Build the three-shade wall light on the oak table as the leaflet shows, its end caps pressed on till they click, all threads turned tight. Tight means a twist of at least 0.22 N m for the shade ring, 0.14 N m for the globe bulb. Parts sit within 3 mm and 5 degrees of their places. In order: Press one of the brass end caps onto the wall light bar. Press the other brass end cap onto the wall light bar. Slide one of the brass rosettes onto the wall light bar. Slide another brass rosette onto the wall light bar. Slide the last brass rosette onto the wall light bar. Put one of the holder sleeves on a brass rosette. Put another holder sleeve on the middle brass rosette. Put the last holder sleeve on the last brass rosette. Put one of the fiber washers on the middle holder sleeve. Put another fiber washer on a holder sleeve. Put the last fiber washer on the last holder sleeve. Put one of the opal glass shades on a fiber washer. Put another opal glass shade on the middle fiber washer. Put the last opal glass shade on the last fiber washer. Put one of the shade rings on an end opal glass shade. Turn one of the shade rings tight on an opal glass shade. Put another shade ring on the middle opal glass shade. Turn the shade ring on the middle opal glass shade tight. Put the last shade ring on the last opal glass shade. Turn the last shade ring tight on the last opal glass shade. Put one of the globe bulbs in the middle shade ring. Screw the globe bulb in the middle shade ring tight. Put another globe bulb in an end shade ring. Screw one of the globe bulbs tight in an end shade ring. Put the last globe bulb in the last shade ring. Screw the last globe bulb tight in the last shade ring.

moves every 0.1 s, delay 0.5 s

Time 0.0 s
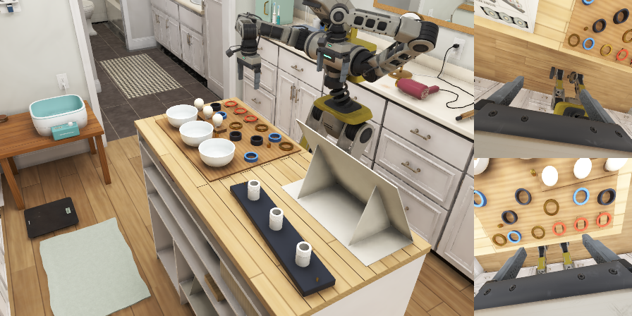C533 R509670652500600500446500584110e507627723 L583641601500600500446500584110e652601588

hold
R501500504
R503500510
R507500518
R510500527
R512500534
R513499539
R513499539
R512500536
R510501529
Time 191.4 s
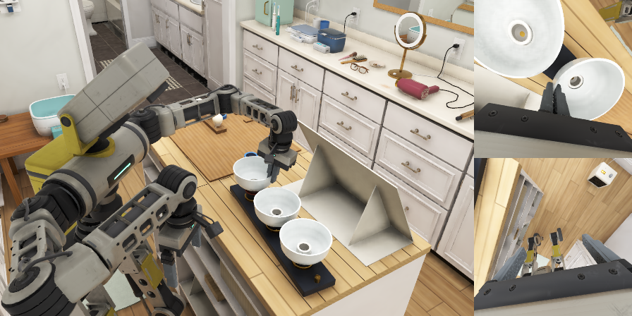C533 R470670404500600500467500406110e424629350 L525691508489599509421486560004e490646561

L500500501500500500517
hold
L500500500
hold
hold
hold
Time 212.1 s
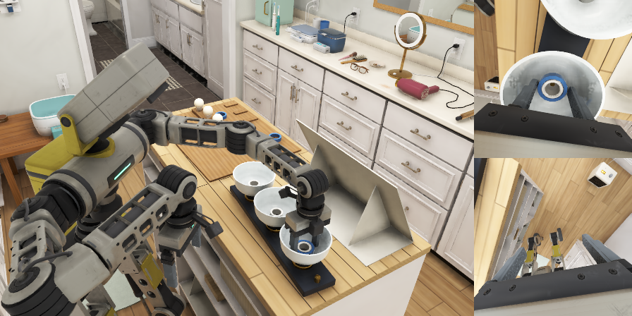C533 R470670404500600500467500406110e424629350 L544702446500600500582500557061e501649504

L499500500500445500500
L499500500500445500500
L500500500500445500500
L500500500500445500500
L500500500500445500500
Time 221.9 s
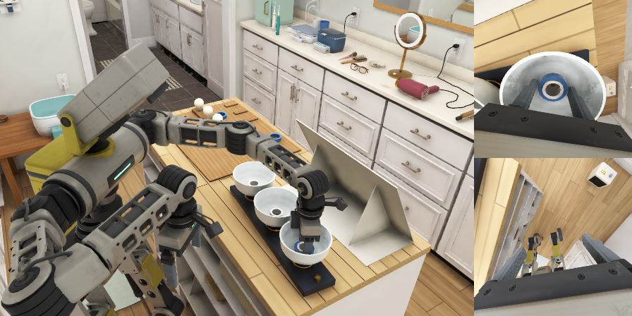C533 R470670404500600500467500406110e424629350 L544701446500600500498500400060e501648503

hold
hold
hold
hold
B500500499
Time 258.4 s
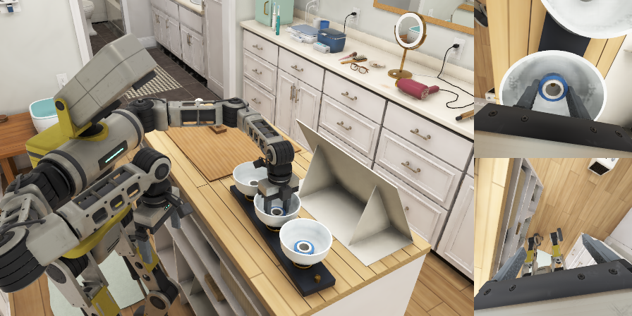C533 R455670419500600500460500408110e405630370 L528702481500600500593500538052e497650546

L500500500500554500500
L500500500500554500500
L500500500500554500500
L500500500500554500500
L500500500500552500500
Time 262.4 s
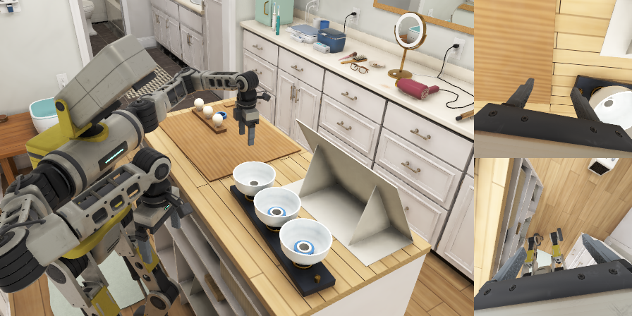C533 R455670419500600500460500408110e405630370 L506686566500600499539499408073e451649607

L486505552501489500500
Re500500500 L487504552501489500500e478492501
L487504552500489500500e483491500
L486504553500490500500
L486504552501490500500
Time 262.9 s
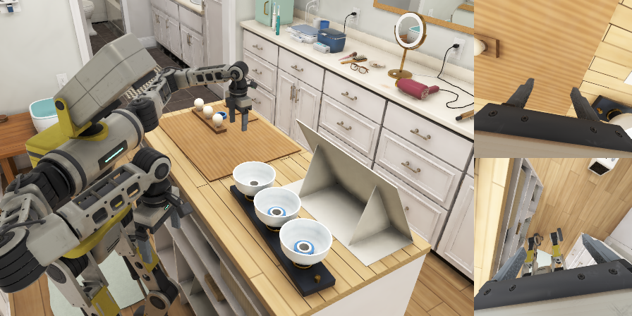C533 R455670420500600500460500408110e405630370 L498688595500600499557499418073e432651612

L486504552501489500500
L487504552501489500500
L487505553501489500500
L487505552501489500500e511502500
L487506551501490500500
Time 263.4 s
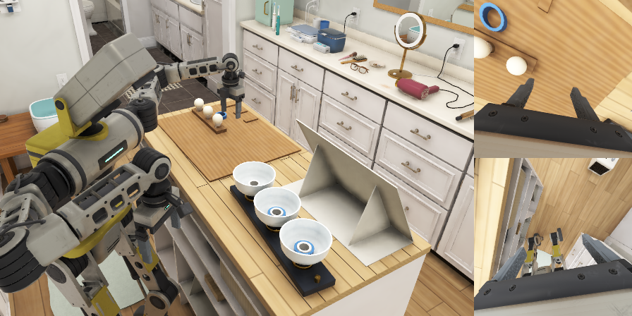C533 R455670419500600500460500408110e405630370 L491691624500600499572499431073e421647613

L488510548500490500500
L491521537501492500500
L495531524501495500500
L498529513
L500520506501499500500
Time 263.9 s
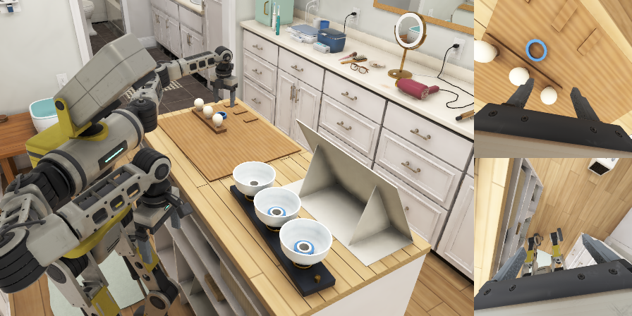C533 R455670419500600500460500408110e405630370 L483693652500600499585499447073e422646613

L500510503
L500503501
hold
hold
hold
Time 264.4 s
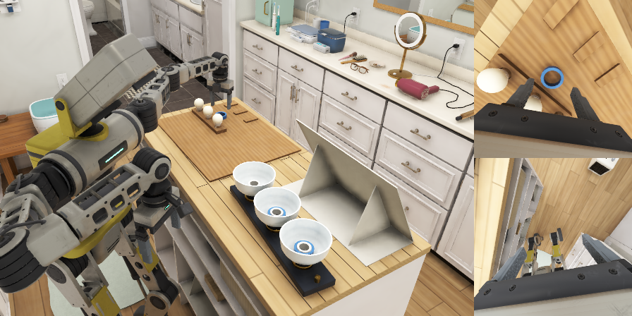C533 R455670420500600500460500408110e405630370 L479706667500600499590500456073e432649612

L500509499
L499518499
L500521499
L500519500
L500511500
L500503500
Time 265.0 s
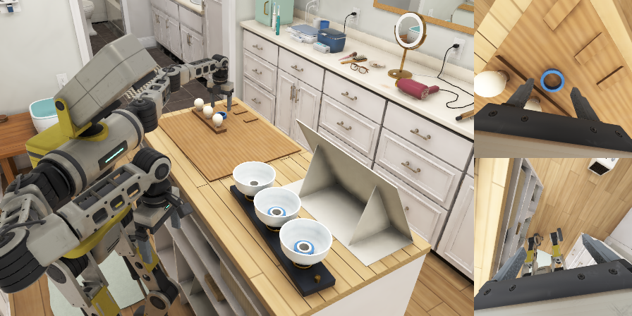C533 R455670419500600500460500408110e405630370 L479707668500600500590500457073e433649612

hold
L500500500500500500469
hold
hold
hold
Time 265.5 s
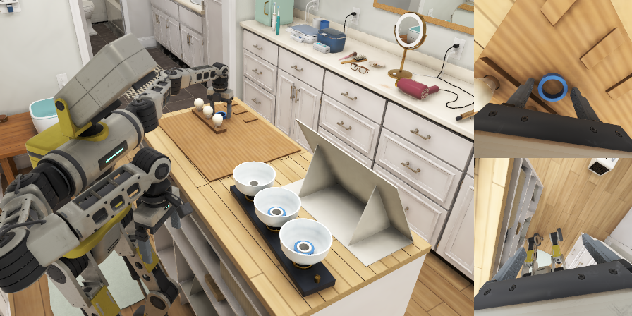C533 R455670419500600500460500408110e405630370 L479716667500600500590500457073e433652612

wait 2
L500488500
L500475499500499500500e495495501
L500463496500498500500e492492502
Re500499500 L502457491500497500500e491489501
L504460481500494500500
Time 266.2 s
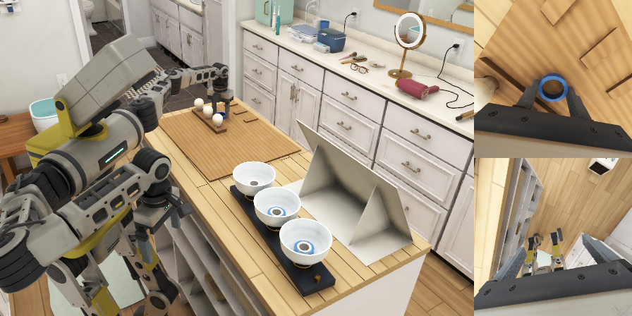C533 R455670419500600500460500408110e405630370 L479716667500600500590500457053e433652612

L507469470500490500500
L509481458499486500500
L511491450499483500500
L512495446499481500500e484504500
L512495446499481500500
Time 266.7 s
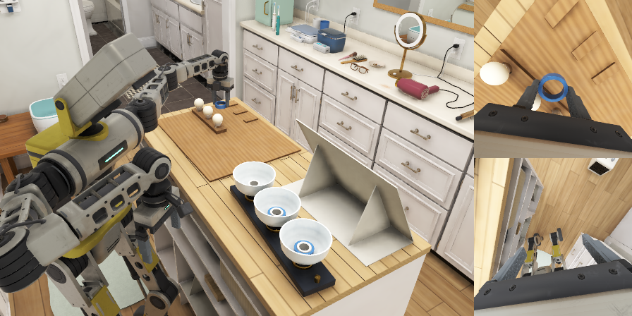C533 R455670419500600500460500408110e405630370 L480699665500600500592500460053e430648613

L512496446499482500500
L512496446499482500500
L512496446499481500500
L512496446499481500500e509504501
L513496445499482500500
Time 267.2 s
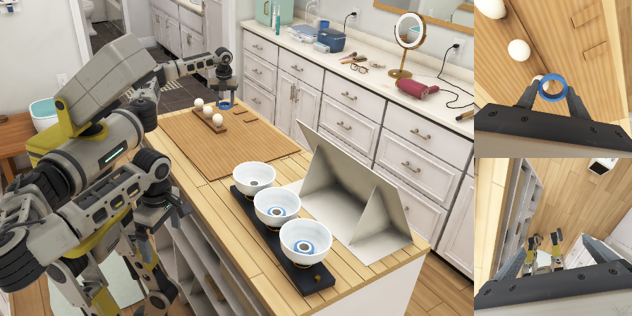C533 R455670419500600500460500408110e405630370 L485691640500600501599500488053e419646613

L513496446499482500500
L512496446499482500500
L512495447499481500500
L512496447499481500500
L512496447499482500500e534502495
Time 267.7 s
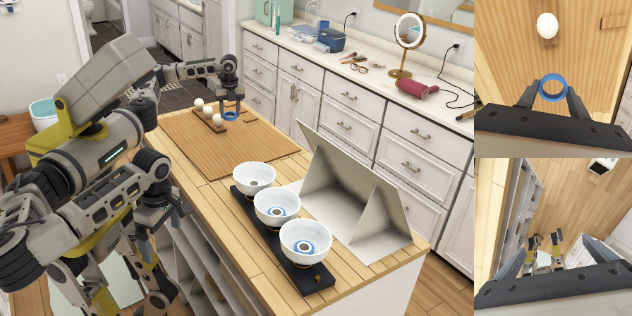C533 R455670419500600500460500408110e405630370 L491689611501600501597499523053e419647613

L512495447500482500500e539505493
L512495447500481500500
L512495447500481500500
L512496447499481500500
L512496447499481500500
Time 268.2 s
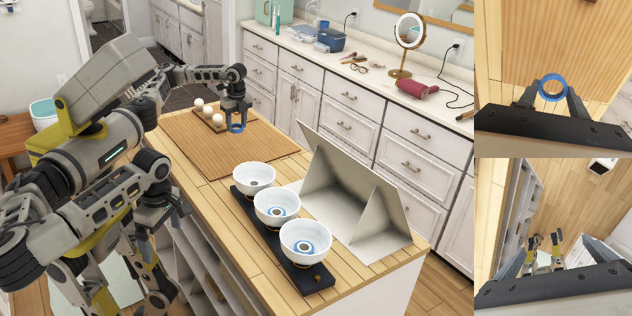C533 R455670419500600500460500408110e405629370 L498687582500600500584500555053e432646612

L512497448500482500500
L512498448500482500500
L512499447499481500500
L512500448499481499500
L510504452500483499500e532499466
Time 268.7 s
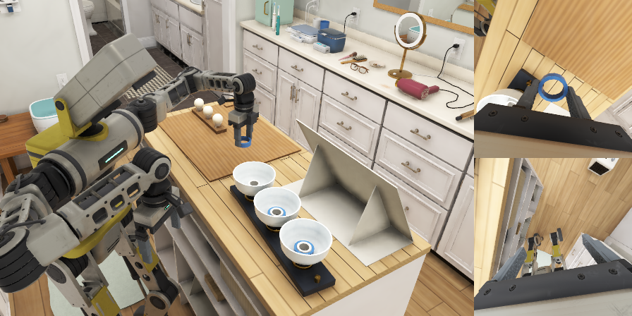C533 R455670419500600500460500408110e405630370 L504684553500600500560500580053e455648606

L507514465500488500500e521501475
L505524479500493500500e510507486
L503526491499496500500e503507496
L501521497e499504501
L500511500e498503503
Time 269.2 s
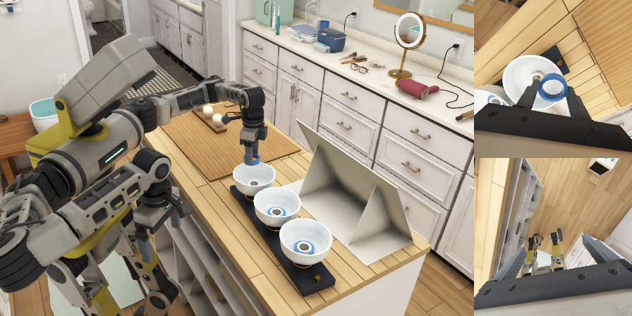C533 R455670419500600500460500408110e405630370 L511684525500600500530500595053e478649588

Le499502501
hold
hold
hold
hold
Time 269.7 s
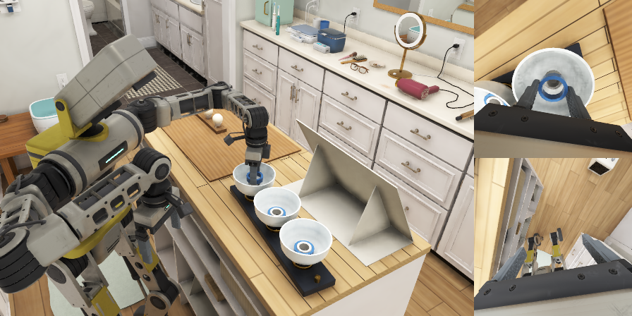C533 R455670419500600500460500408110e405630370 L512694516500600500520500598053e484651581

L499503500
L499507500
L499511500
L499511500
L500511500
L500509500
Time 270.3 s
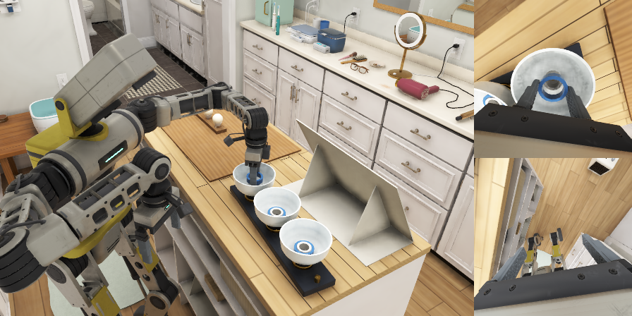C533 R455670419500600500460500408110e405630370 L512695516500600500520500598053e483652581

L500505500
hold
hold
L500501500500522500500
L500501500500544500500
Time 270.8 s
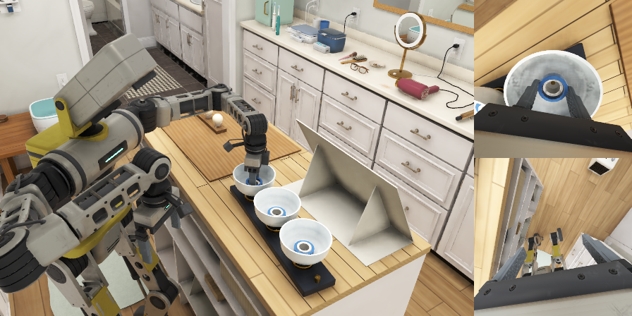C533 R455670419500600500460500408110e405630370 L512700516500600500520500598053e483653582

L500501500500552499500
L500501500500553499500
L500501500500553500500
L500501500500553500500
L500501500500553500500e500498500
L500501500500553500500
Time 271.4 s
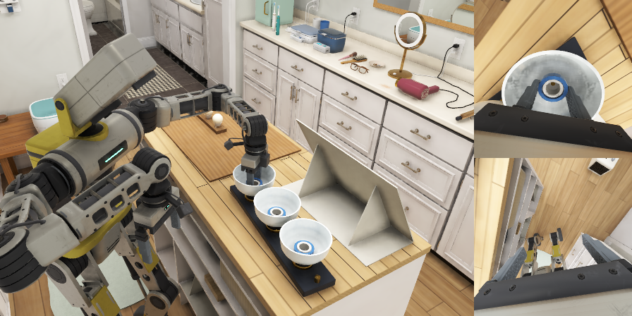C533 R455670419500600500460500408110e405630370 L512701516500600500549500587053e483654582

L500501500500553500500
L500501500500553500500
L500501500500553499500
L500501500500552499500
L500500500500552500500e500496501
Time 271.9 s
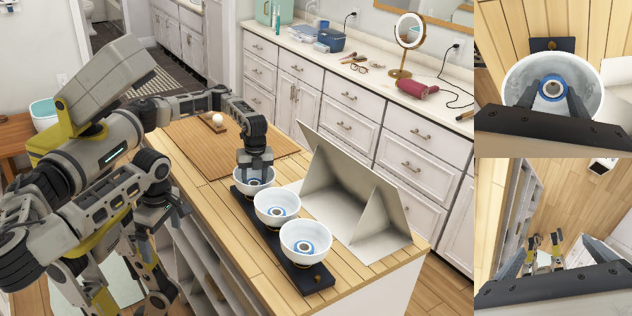C533 R455670419500600500460500408110e405630370 L512701516500600499600500506053e483654582

L500500500500553500500
L500500500500553500500
L500500500500553500500
L500500500500552500500
L500500500500552500500
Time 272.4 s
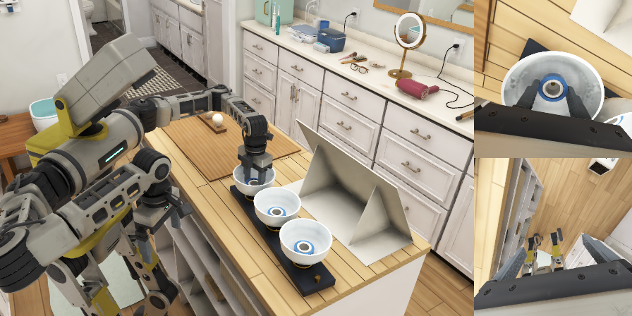C533 R455670419500600500460500408110e405630370 L512701516500600500560500420053e483654582

L500500500500553500500
L500500500500549500500
L500500500500530500500
L500499500500511500500
hold
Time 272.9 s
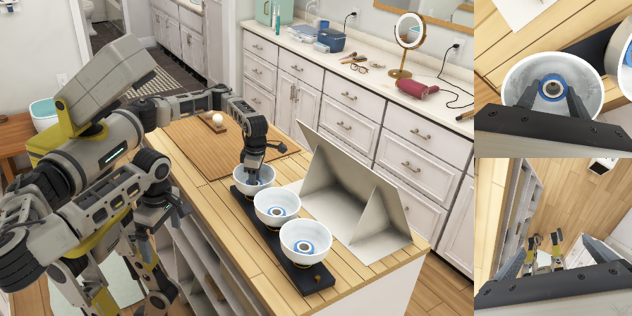C533 R455670419500600500460500408110e405630370 L512701516500600500467500406053e483654582

hold
L500500500500498500510
L500500500500493500508
L500500500500474500500
L500500500500455500500e500498500
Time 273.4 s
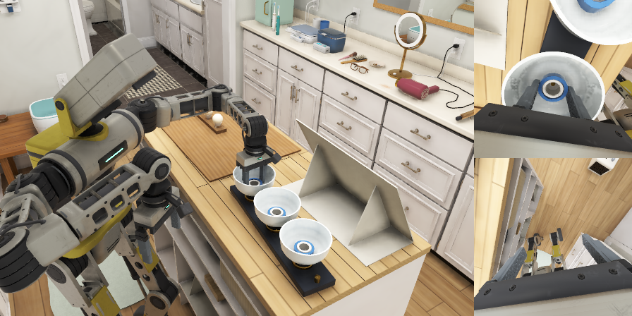C533 R455670419500600500460500408110e405630370 L512701516500600500415500447053e483654582

L500500500500447500500
L500499500499446500500
L500500500500445500500
L500500500500445500500
L500500499500445500500e500497501
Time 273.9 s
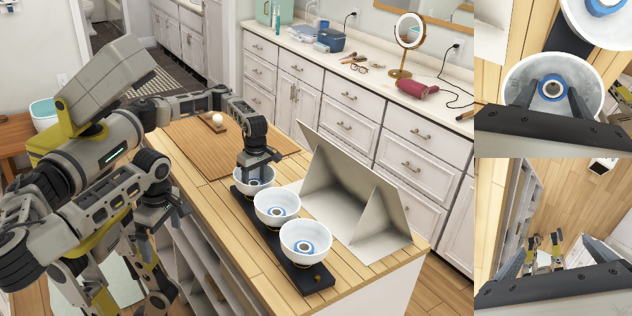C533 R455670419500600500460500408110e405630370 L512701516500600500426500433061e483654582

L500500500500445500500
L500500500500445500500
L500500500500445500500
L500500500500445500500
L500500500500445500500
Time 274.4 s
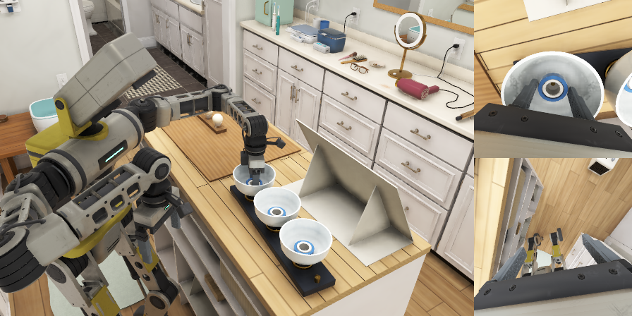C533 R455670419500600500460500408110e405630370 L512701516500600500518500402061e483654582

L500500500500445500500
L500500500500445500500
L500500500500445500500e500498500
L500500500500445500500
L500500500500445499500
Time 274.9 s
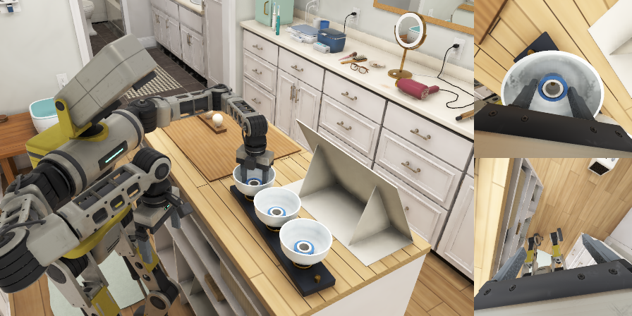C533 R455670419500600500460500408110e405630370 L512701516500600500594500465061e483654582

L500500500500445500500
L500500500500445500500
L500500500500445500500
L500500500500445500500e500499500
L500500500500445500500
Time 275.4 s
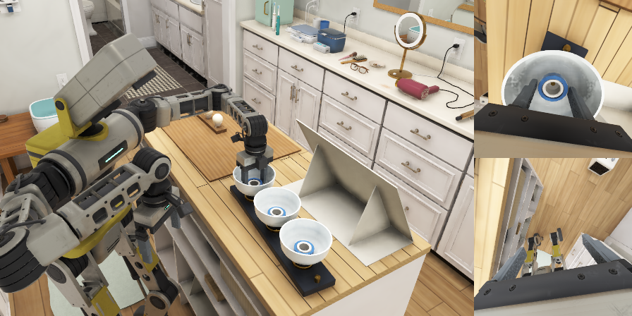C533 R455670419500600500460500408110e405630370 L512701516500600500578500563061e483654582

L500500500500445500500
L500500500500445500500
L500500500500445500500
L500500500500445501500e501498499
L500500500500445501500
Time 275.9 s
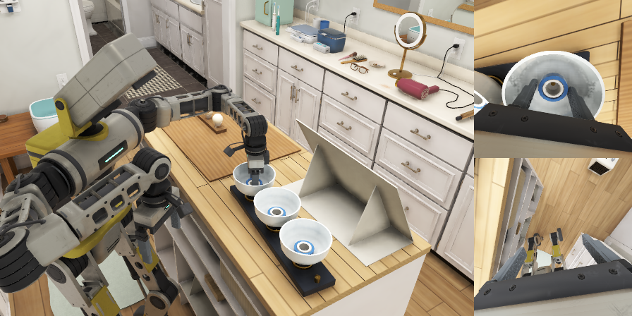C533 R455670419500600500460500408110e405630370 L512701516500600500486500599061e483654582

L500499500500448500481
L500500500500466500500
L500500501500489500500
L500501501500519500500
L500501501500543500500
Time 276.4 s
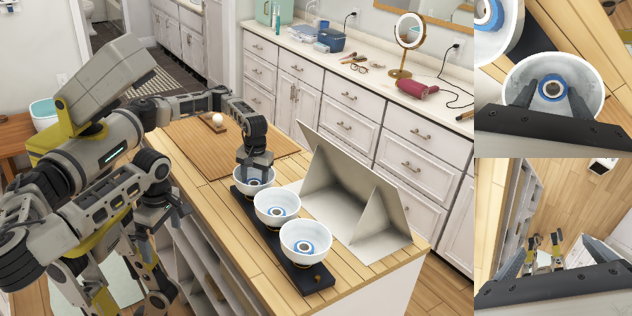C533 R455670419500600500460500408110e405630370 L512701516500600500408500538061e483654582

L500501501500554500500
L500501501500556500500e500498500
L500501500500556500500
L501501500500556500500
L501501500500556500500
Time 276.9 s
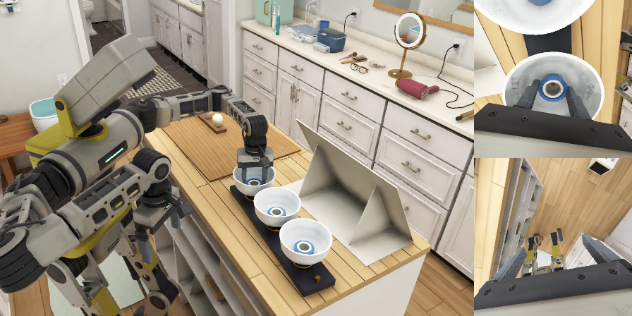C533 R455670419500600500460500408110e405630370 L512701516500600500400500501053e483655582

L501501500500556499500
L501501500500556499500
L501501500500556500500e500496501
L501501500500556500500
L501501500500555500500
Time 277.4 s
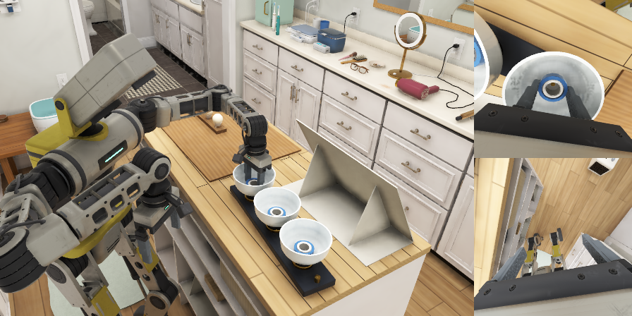C533 R455670419500600500460500408110e405630370 L512701516500600500449500586053e483654582

L501501499500555500500
L501501499500556500500
L501501499499556500500
L500501499499556500500
L500501499500556500500
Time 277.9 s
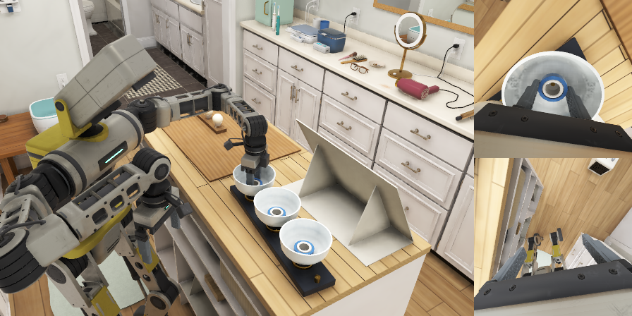C533 R455670419500600500460500408110e405630370 L512701516500600500550500587053e483654582

L500501499500556500500e500498500
L500501499499556500500
L500501499500556500500
L500501499500556500500
L499501499500556500500
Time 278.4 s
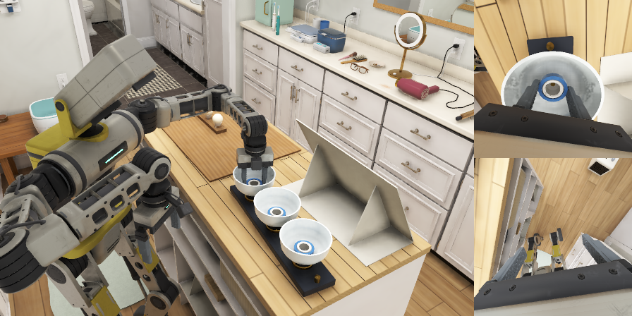C533 R455670419500600500460500408110e405630370 L512701516500600500600500501053e483654582

L499501499500556500500
L499501499500556501500e500497501
L499501500500556501500
L499501500500556500500
L499501500500556500500
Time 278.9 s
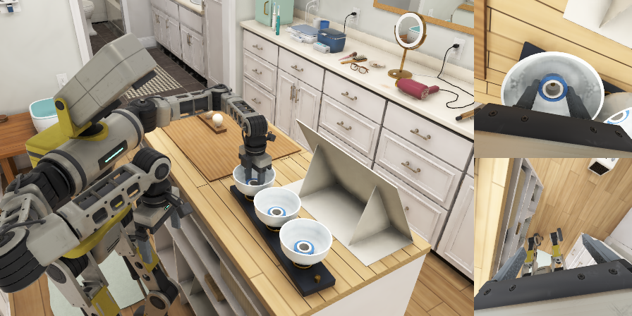C533 R455670419500600500460500408110e405630370 L512701516500600500551500414053e483654582

L499501500500552501500
L499501500500532500500
L499501500500512500500
hold
hold
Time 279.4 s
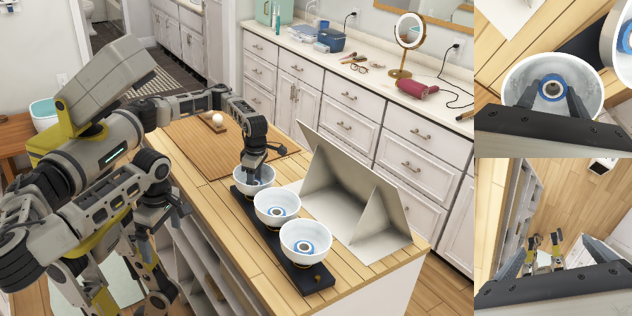C533 R455670419500600500460500408110e405630370 L512701516500600500451500413053e483653582

L500501500500497500510
L500501500501492501508
L500500500500474500500
L500500500500455500500
L500500501500447500500e499497502
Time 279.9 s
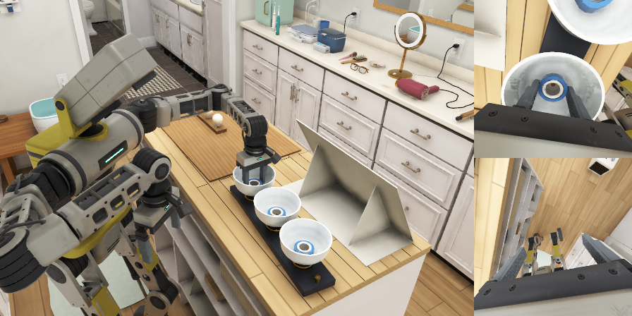C533 R455670419500600500460500408110e405630370 L512701516500600500415500448053e483654582

L500499500500445500500
L500499500500445500500
L500500500500445500500
L500500500500445500500
L500500500500445500500
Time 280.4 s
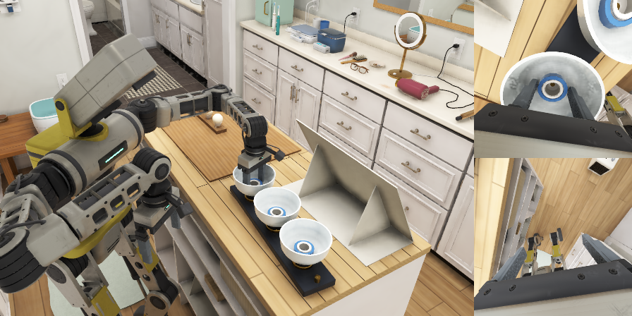C533 R455670419500600500460500408110e405630370 L512702516500600500440500420061e483654582

L500500500500445500500
L500500499500445500500
L500500499500445500500e500496501
L501500500500445500500
L500500501500445500500
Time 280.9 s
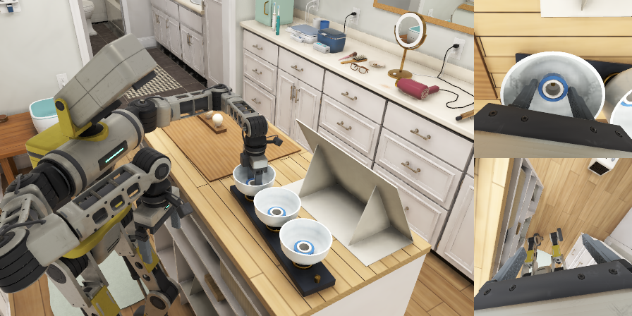C533 R455670419500600500460500408110e405630370 L512701516500600500538500407061e483654582

L500500501500445500500
L500500500500445500500
L500500500500444500500
L500500500500445500500
L500500500500445500500
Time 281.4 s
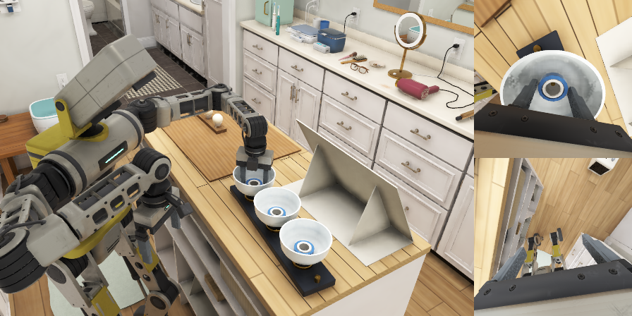C533 R455670419500600500460500408110e405630370 L512701516500600500599500485061e483653582

L500500500500445500500
L500500500500445500500
L500500500501445500500e501497499
L500500500501445500500
L500500499500445500500
